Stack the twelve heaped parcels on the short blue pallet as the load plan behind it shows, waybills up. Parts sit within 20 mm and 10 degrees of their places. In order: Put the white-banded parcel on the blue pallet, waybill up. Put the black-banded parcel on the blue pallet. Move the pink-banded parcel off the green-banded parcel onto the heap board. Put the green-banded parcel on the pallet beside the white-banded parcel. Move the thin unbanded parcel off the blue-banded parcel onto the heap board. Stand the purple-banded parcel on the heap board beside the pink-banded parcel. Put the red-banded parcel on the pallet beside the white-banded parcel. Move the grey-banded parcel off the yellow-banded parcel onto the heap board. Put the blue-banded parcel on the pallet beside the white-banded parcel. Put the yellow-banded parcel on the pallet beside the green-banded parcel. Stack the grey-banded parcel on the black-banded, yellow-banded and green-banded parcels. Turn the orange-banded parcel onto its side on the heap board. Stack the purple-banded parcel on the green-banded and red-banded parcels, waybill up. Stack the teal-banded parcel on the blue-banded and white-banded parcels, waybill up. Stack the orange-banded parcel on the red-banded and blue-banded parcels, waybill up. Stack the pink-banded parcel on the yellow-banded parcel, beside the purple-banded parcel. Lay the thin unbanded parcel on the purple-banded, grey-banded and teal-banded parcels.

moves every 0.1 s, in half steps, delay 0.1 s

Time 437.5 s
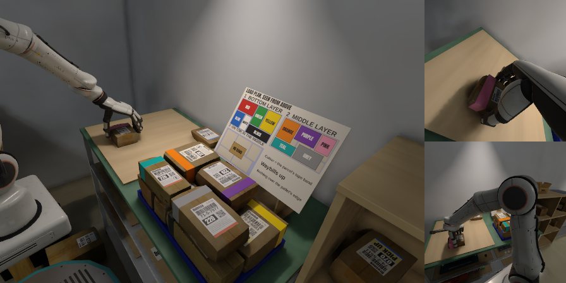C531 R395637502500600500577500564108t522501677i530630678m506631678r483633673l461633653e359514393

Rt500498500i500499500m500495500r500495500
Rt500506500i500497500m500500499r499500500
Rt500516500i500494500m500499499r500499500
Rt500523500i500490500m500497500
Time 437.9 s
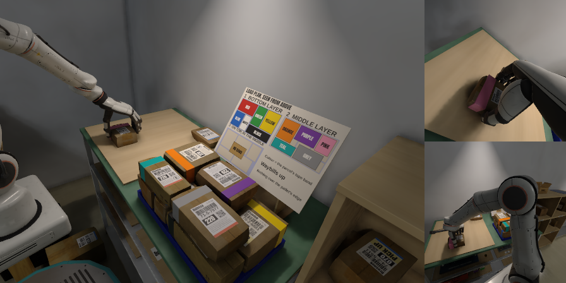C531 R395637502500600500577500564098t522504677i530624678m506624678r482624673l461623655e359514393

R501494498m500495500l500499501
R501482498t500521500i500487500m500493500r500498500l500497501
R501468498l500497501
R501460498t499520499l500499500
